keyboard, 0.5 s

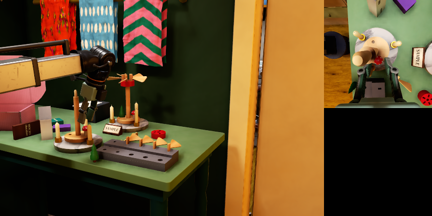R -272 320 1167, -31 94 14, 44 1 90, 35. Base. Camera 426, 0 24 97, 100 0 0

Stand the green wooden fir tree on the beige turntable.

> d22 r4 s59 k4 e36 l4 z8
